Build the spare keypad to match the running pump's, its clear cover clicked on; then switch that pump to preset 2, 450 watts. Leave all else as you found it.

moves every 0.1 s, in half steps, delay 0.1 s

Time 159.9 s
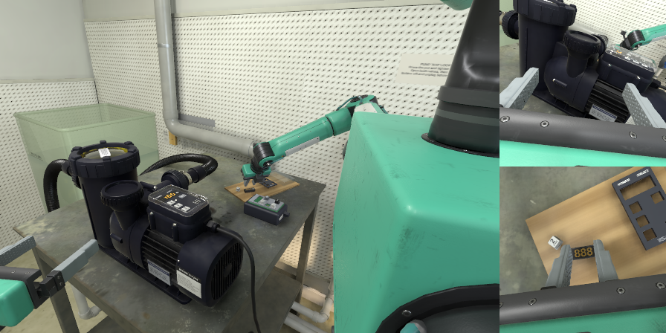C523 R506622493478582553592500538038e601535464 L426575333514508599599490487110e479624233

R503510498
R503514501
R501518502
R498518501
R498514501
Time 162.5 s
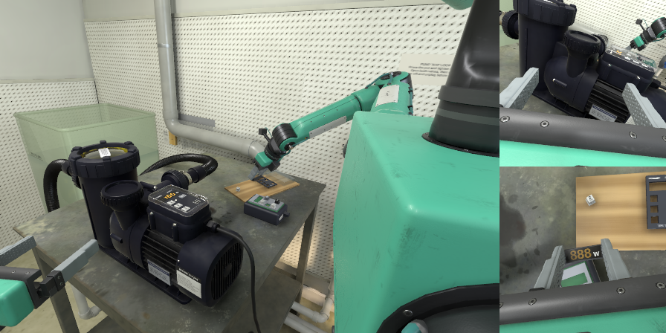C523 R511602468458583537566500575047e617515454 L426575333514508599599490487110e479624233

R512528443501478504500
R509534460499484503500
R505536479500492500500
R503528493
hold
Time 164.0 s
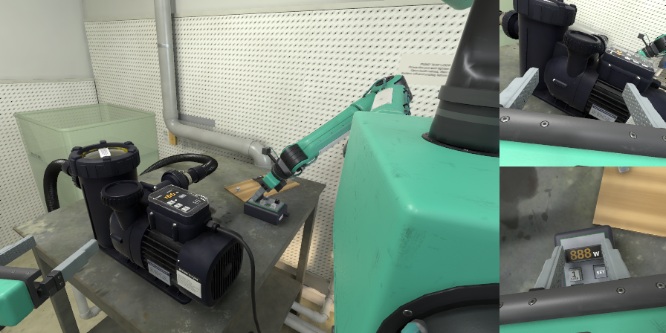C523 R513616456450581530551500586047e616519455 L426575333514508599599490487110e479624233

hold
R502498499502500499500
hold
R501502497
R501504497
R502504499
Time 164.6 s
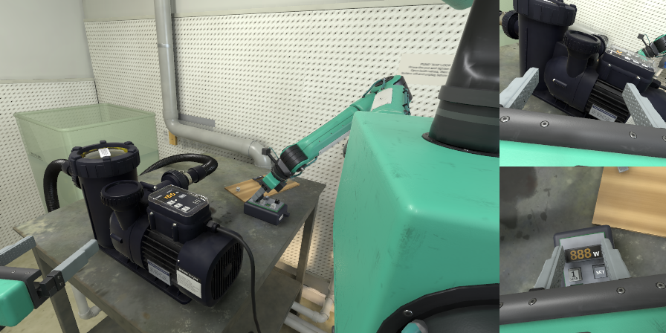C523 R513616456451582530551499586047e616520456 L426575333514508599599490487110e479624233

R502502499
hold
hold
hold
R501498497500500500515
hold
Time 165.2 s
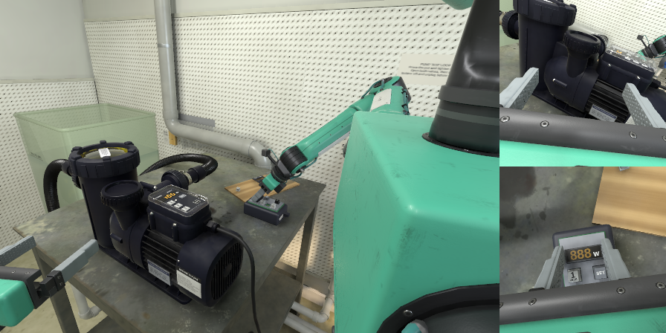C523 R513617456451582530551499586047e615520456 L426575333514508599599490487110e479624233

hold
hold
R502486499
R501464502
R491450516499498498500
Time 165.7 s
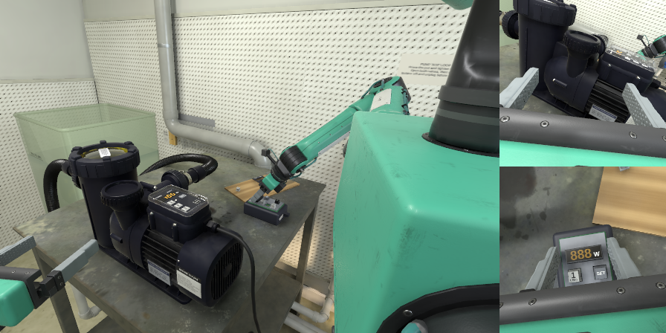C523 R513616456451582530551499586062e616520456 L426575333514508599599490487110e479624233

R477450540498494494500
R465462565497490492500
R456474581495488493500
R452490586494488492500
R452504586494488492500
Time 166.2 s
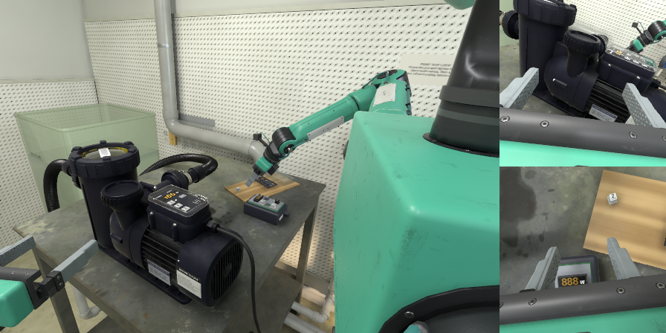C523 R506606469453585525546499589062e614515456 L426575333514508599599490487110e479624233

R456522581495490493500
R464538571498492494500
R471548556499492496500
R478550539499494496500
R489546522
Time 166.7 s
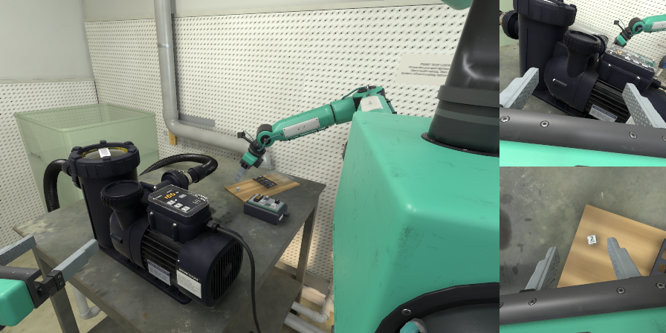C523 R494613490457589517537500593062e603530463 L426575333514508599599490487110e479624233

R496538508
R502526499
hold
hold
hold
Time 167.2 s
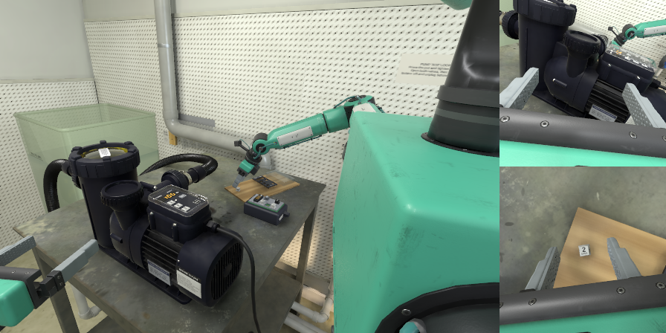C523 R493622493458589516536500593062e599536465 L426575333514508599599490487110e479624233

R503500498500500500466
R505504497
R502510496
R501514497
R499518498
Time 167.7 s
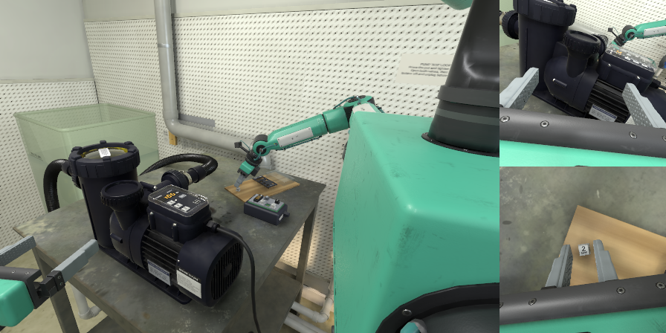C523 R493624493458589516536500593028e599536465 L426575333514508599599490487110e479624233

R499518498
R499512498
R500508500
hold
hold
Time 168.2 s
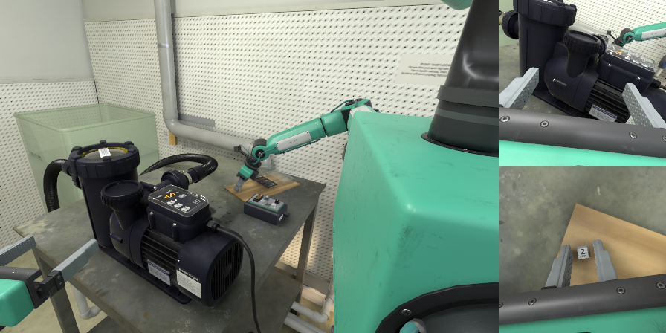C523 R492629493458589516536500593028e598539466 L426575333514508599599490487110e479624233

hold
R501496497501500502481
hold
hold
hold
R502484496
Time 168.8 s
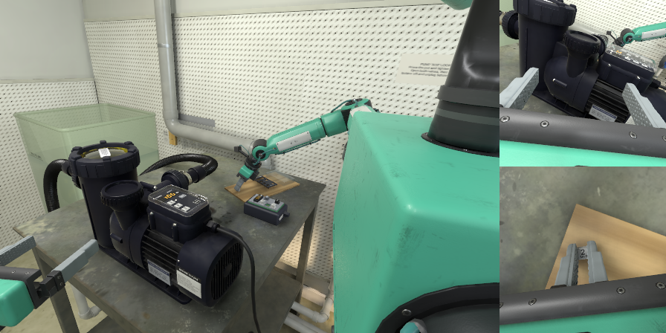C523 R492628493457589517536500593013e598539466 L426575333514508599599490487110e479624233

R504462495500502500500
R510436483
R520420465500502500500
R531414450500504500500
R538414438499506498500
